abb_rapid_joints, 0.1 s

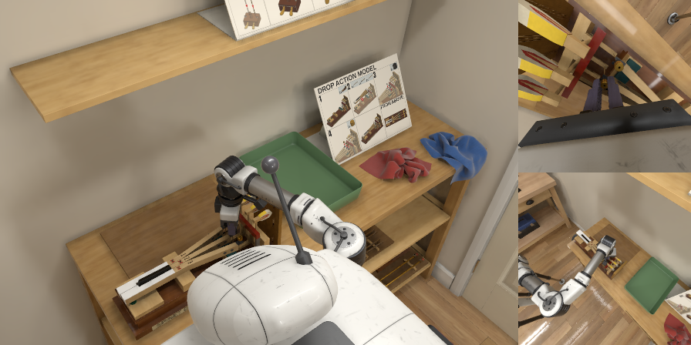R joints 82 102 -91 98 -79 87 147, 681 -283 994, 0 0 -100, -75 67 0, 13. Torso joints 674. Base. Camera -117 219 2093, 59 -44 -68, -59 -81 1
MoveAbsJ [82.0,101.7,-91.1,97.7,-78.6,87.2,147.1], vmax, fine, tool0;
g_MoveTo 12.5;
Set_torso [674.0];
Set_base [0.0,0.0,0.0];

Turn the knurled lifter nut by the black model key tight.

g_MoveTo 27.5;
Set_base [0.1,0.0,0.0];
